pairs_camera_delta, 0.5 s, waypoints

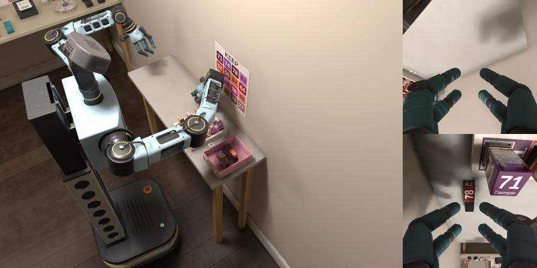R 0 -182 1632, -25 23 94, -82 47 -33, 26, tips 19 -21 131, 19 21 131, -19 21 131, -19 -21 131. L -254 -412 1673, 50 56 65, 7 -78 62, 26, tips 19 21 131, 19 -21 131, -19 -21 131, -19 21 131. Base. Camera 1228, -4 -62 -78

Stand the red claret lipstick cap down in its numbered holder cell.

R: position x=+3 y=+24 z=+31 grip=-1 index index_x=+0 index_y=+0 index_z=+0 middle middle_x=+0 middle_y=-1 middle_z=+0 ring ring_x=+0 ring_y=+0 ring_z=+0 | L: position x=+0 y=+0 z=+0 grip=+1 index index_x=+0 index_y=+0 index_z=+0 middle middle_x=+0 middle_y=+0 middle_z=+0 ring ring_x=+0 ring_y=+0 ring_z=+0 | base forward=+0 left=+0 turn_left=+0.0
